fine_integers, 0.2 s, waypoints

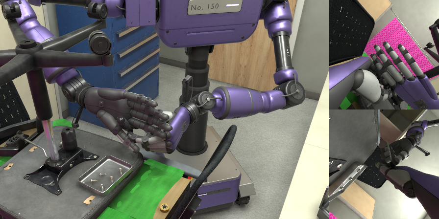R 666 -552 905, 99 -15 4, 15 99 -7, 68, tips 130 157 140, 45 244 176, 8 257 190, -30 244 181, -67 206 159. L 558 -485 829, -20 -97 -11, -97 18 18, 9, tips 28 -51 219, 30 -93 209, 11 -79 109, -17 -75 98, -38 -73 89. Camera 1647 -705 1605, -81 26 -52, 29 96 2
66641,-55243,90470,555,15315,-1769,6780,12978,15683,14043,4527,24416,17637,765,25750,18950,-3011,24396,18067,-6729,20575,15907,55845,-48499,82901,12273,-12645,8811,881,2841,-5081,21939,3014,-9308,20936,1124,-7856,10897,-1729,-7517,9794,-3844,-7339,8919

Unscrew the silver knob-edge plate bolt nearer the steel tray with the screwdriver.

65749,-54049,90383,1663,15646,-1663,0,9878,14283,16243,3727,8016,16437,865,9650,19450,-2311,12196,20667,-6129,15075,18406,55850,-49756,83440,11951,-12815,8798,0,2953,-9137,20737,3018,-9477,21268,1191,-7873,10928,-1629,-7617,9694,-3757,-7269,8940
